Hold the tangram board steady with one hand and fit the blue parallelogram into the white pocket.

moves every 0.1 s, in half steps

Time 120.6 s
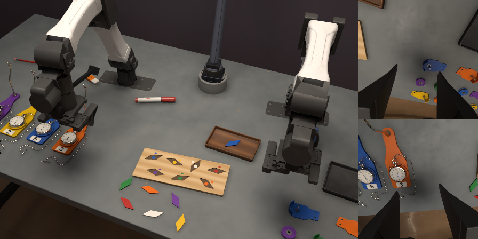C543 R429704459502600500595498470075 L569706416498600501596502471075

R500500500500500500493 L500500500500500500497
R509504489498502498500 L496498504498506498500
R525512469495502493473 L489496513492518499493
R548520450493504489500 L476496533490534497500
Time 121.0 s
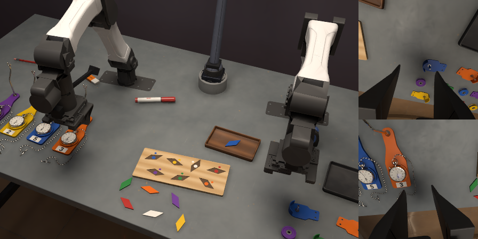C543 R430704459502600500595498470048 L568706417498600501595502469065

R576528431490506483479 L457500559490552497492
R603536415487506477500 L439498580488568497500
R618538408487508473482 L430500589488576499491
R624538407485510472500 L428504591488580501500
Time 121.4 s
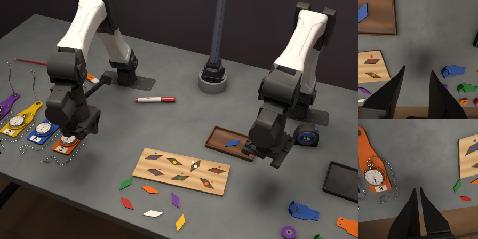C543 R443708451510599498595489470008 L559707430499600501581502442048

R622538409485512472492 L430508589488580501493
R617546418487514471500 L432510589488580501500
R611560431493514473500 L430512589488580501497
R599570438495512474500 L433520584488578501500
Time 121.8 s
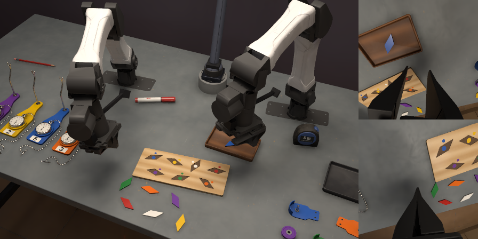C543 R458714442521598493592478467000 L548710446499600501553501415038

R590576441495510478500 L438532576490572501500
R575570449496510480500 L449550564492562499500
R560560461496508484500 L456568554495554495500
R541548473 L464570538495544495500
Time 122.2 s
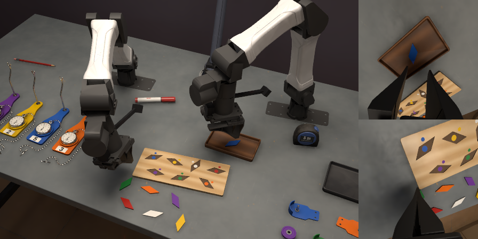C543 R467721436528596490589471465000 L540716459500600501525501403038

L471562524495534495500
R519528492 L479552511496524496500
hold
R514526500
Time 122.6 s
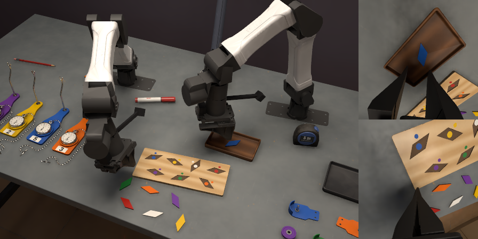C543 R469722434529595488588469464000 L537721462501600501515501401038

hold
hold
R512532503506502497500 L509520495502504496500
R512542503504502502500 L518528496510500497497
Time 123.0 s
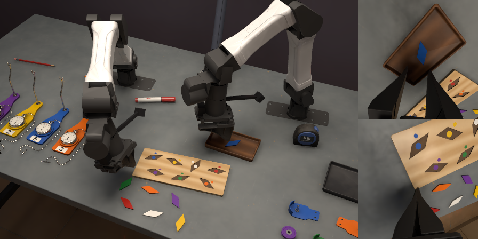C543 R469722434529595488588469464000 L536722461500600500514500401038

R514556502505502505500 L524538495514498496500
R521568504 L528550497514496496500
R519572504507502507500 L520554502
R513572505507502507500 L508554513510500499500
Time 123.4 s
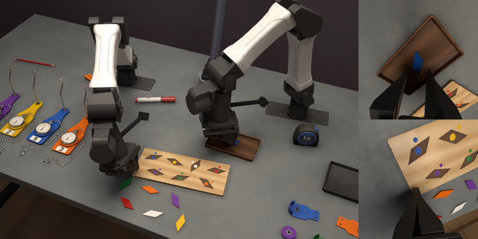C543 R471727435528595489588470464000 L541726460503600504517503401035

R503564506507502507500 L498548516
R497556506507502507500 L491542513
R495556507 L491536511506500503500
hold
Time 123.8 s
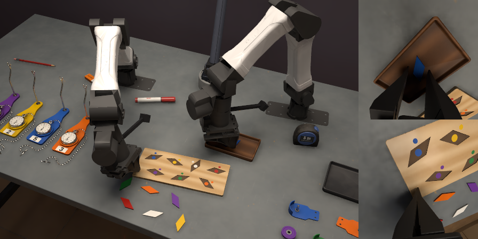C543 R471728435527596489588471463000 L540729461503600505516504401035

hold
L496508504502500500500
L498496502500500500465
L500492500
hold
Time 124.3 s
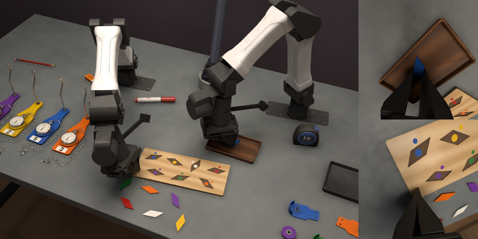C543 R471728435527596489588471463000 L541729461503600505517504401017

hold
L498490500
L496478496498496504500
L491466491499492506500
L480460486500488504500
L465456480504482504500
L450458468503474506500
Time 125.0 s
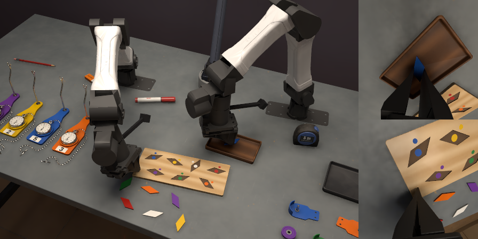C543 R471728435527596489588471463000 L539726460502600504519504402017

L441470459503466506500
R495556507507500507500 L434490449501458508500
R495558509 L424500440499454512500
R495562511509500509500 L424504432493450513500
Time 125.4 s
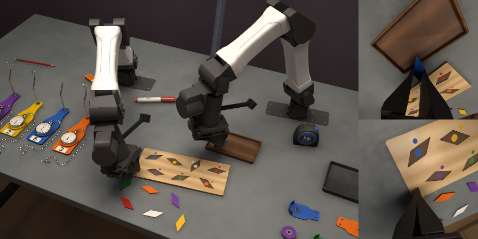C543 R471728435527596489588471463000 L529722452496600501533503406017

R493566513511500511500 L427506428489448511500
R490574517512500513500 L429506430489448511500
R488580520514500514500 L432508432489450511500
R485586524516500514500 L442512438493454507500
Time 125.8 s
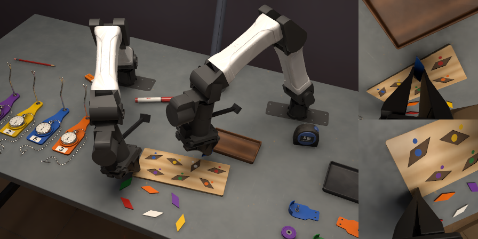C543 R471729435527596489588471463000 L519722443490599497551502414017

R481592526516500516500 L455516447496460500500
R481594526518500518500 L467518458498468498500
R479596529 L478520468500476496500
L492516481
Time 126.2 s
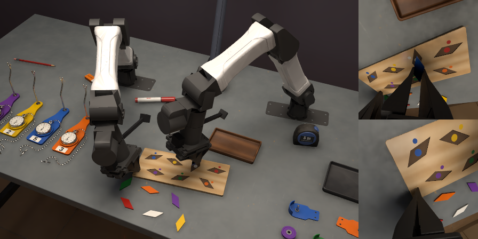C543 R471729435527596490588471463000 L512723437487599494563503422017

hold
hold
hold
L507526487497492494500
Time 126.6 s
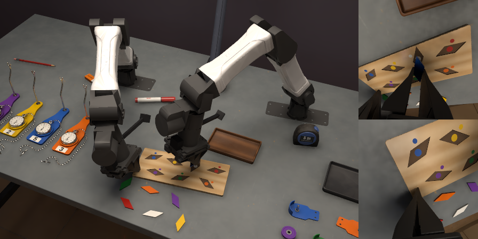C543 R471729435527596490588471463000 L511723436488599494565503424017

L504542485498492496500
L504552483496492496500
L504558485
L507560491497494494500
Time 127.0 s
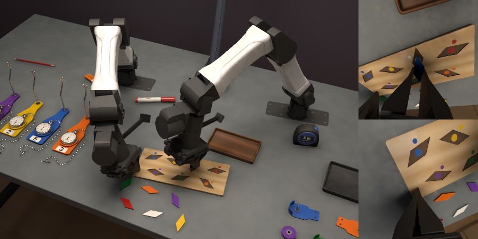C543 R471729435527596490588471463000 L511726436487599493566503425017

L504550496499496494500
L492522503496498500500
L483494510495500507500
L478488517495500509500
L478488521497500510500
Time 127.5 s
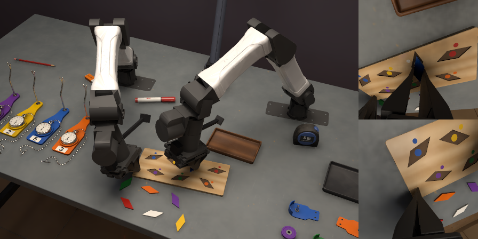C543 R471729435527596490588471463000 L511728436487599493565503424017

L485488526499500508500
L497490529500498504500
L509492529502498500500
L520494532505498495500
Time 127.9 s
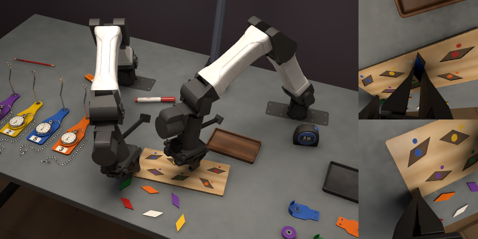C543 R471729435527596490588471463000 L510728438486599491565503424017

L526504535515500490500
L528514533522502485500
L526516529524502483500
L521518522524504483500
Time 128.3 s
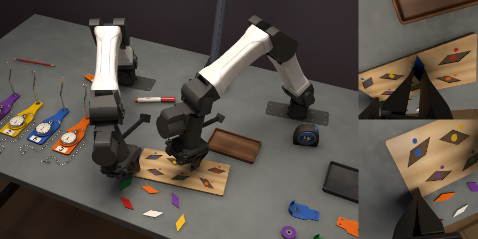C543 R471729435527596490588471463000 L512728439488599493565503424017

L512518513
L509516509515504490500
L509516509
hold
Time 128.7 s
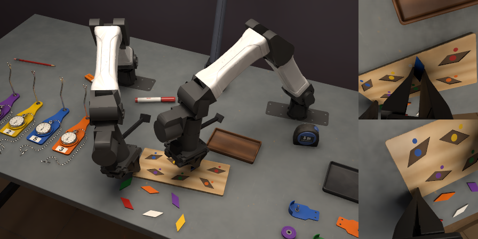C543 R471729435527596490588471463000 L512728438491600497565503424017

hold
L507516509509502495511
hold
L507514507509502495500
hold
R479594529 L502498504506502499500
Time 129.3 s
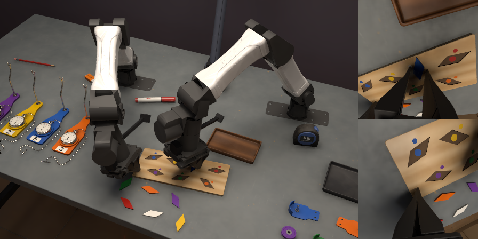C543 R471729435527596490588471463000 L512728439492600497565503424028

R481592526 L494472497501502506500
R485580524516498514500 L489448495499502510505
R490560519511500511500 L489430493
R497538512507500505500 L489408495497502510515
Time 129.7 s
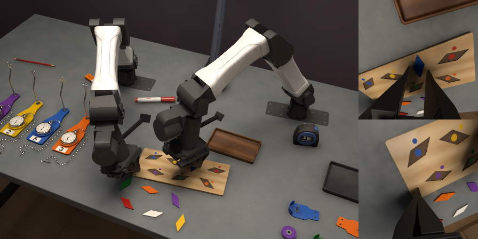C543 R471729435527596489588471463000 L512726438491600497565503424043

R504514504504500502500 L496386498
R510492501500500498500 L502388502501502506507
R512470497500500496500 L509410507506502499500
R508446501500500498526 L513438511507502495500
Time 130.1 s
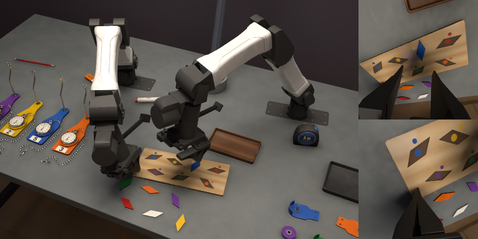C543 R471728435528595489588470463000 L510715437489599495565504424055

R503418510
R498400518500500500540
R493396527500500502524
R491402529
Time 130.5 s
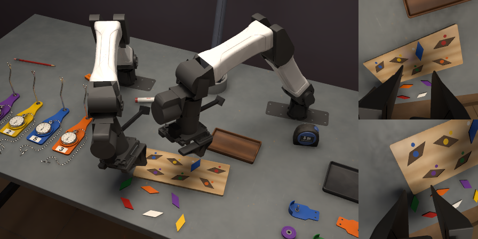C543 R471720436528596491588471462045 L512712438492600497565503424055

R493418523
R496442515
hold
R496470504
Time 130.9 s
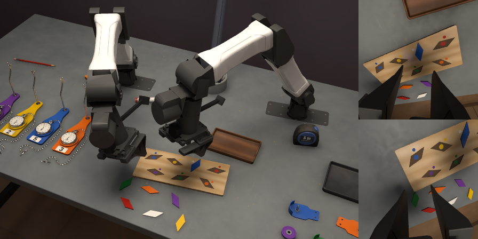C543 R471715439528596492588471462045 L512712438493600498565503424055

L500496500504502502500
hold
hold
hold
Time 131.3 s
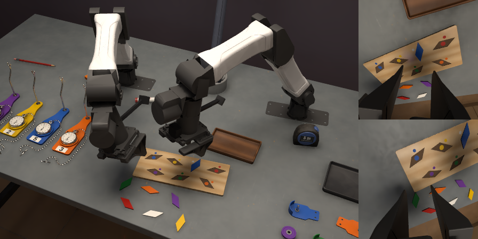C543 R471715439528596492588471462045 L512712438493600498565503424055

hold
hold
hold
